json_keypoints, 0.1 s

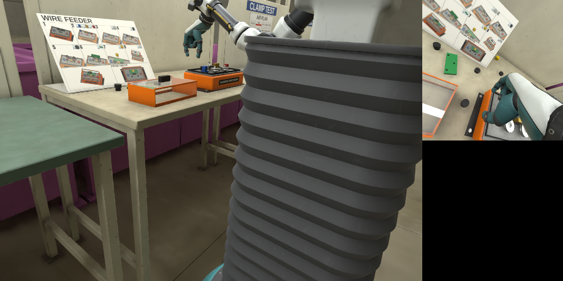R 594 -237 1001, 0 0 -100, 99 -13 0, 33, tips 15 14 124, 15 79 125, 6 43 74, -10 41 66, -21 39 60. Base. Camera -158 619 1089, 55 -74 -38, -79 -61 6
{"arm": {"points": [593.8, -236.9, 1120.9, 567.6, -233.8, 1000.9, 619.8, -240.5, 1000.9], "thumb": [15.4, 13.8, 124.4], "index": [15.4, 79.4, 125.4], "middle": [6.5, 43.4, 73.8], "ring": [-9.9, 40.6, 66.0], "little": [-20.9, 38.9, 59.6]}, "base": [0.0, 0.0, 0.000]}

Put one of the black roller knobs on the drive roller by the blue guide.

{"arm": {"points": [595.9, -215.4, 1105.4, 569.6, -215.9, 985.4, 622.5, -214.6, 985.4], "thumb": [15.5, 13.9, 124.4], "index": [15.4, 79.7, 125.4], "middle": [6.5, 43.4, 73.6], "ring": [-9.9, 40.6, 66.1], "little": [-20.6, 38.9, 59.6]}, "base": [-0.1, -0.1, 0.000]}
